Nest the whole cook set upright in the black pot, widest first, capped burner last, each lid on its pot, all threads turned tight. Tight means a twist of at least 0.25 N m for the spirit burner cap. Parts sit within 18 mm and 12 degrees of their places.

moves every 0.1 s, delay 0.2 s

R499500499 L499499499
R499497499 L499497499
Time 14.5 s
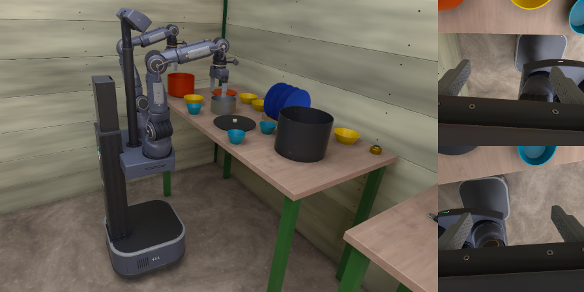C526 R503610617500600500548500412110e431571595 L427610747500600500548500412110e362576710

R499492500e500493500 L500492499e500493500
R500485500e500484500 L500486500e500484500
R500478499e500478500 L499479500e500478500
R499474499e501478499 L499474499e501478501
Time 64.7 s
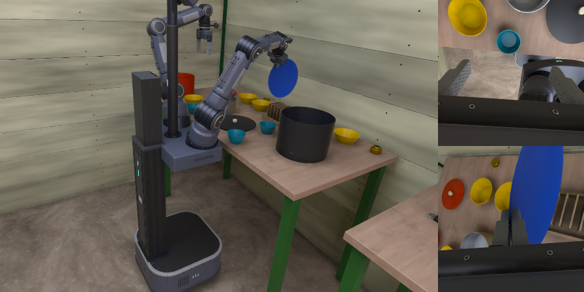C526 R587584695516572568574537444002e533550592 L478577719500600500555500416110e416543677

R514487435482501501500
R514490434482502501500
R513493433481502501500
R514496432480501501500
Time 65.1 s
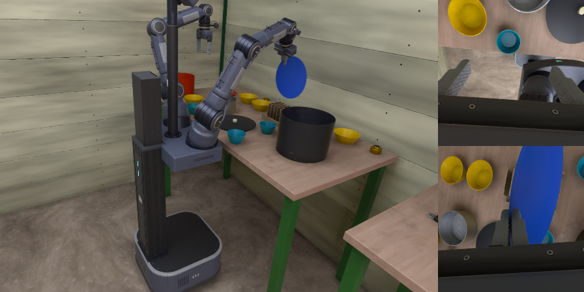C526 R592577669516586548572524435002e531548587 L478577718500600500555500416110e417543677

R514498432480501501500
R514500432481502501500
R513503432481502500500
R513506432481501500500
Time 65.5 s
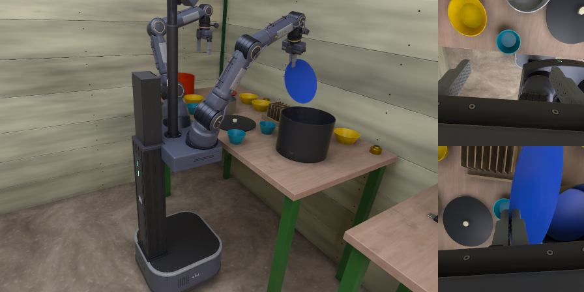C526 R598575642515596523570506429002e532548584 L478577718500600500555500416110e417543677

R512511436482501501500
R511516442484501501500
R509518454487501501500
R506516470491501500500
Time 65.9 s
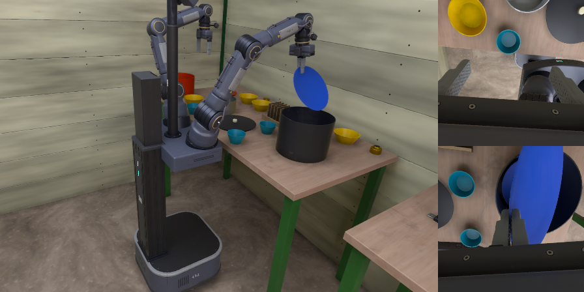C526 R603578615514599498568489428002e532547579 L478577718500600500555500416110e417543677

R503510484495501500500
R500504494498500500500
hold
hold
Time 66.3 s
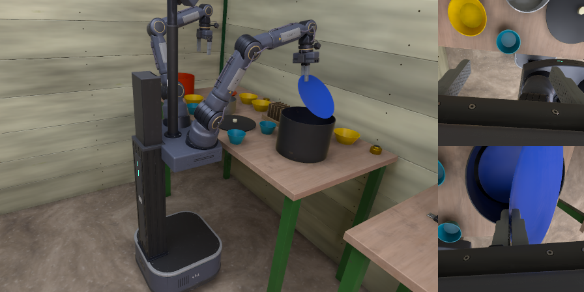C526 R606584604513598486568481429002e531547576 L478577718500600500555500416110e417543677

hold
hold
hold
R498499500
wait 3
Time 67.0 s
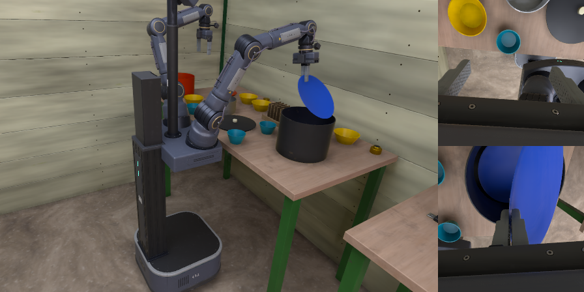C526 R606584604513598486568481429002e531547576 L478577718500600500555500416110e417543677

R500504501
R501509502
R501520502499500500500
R501529502
R500538501
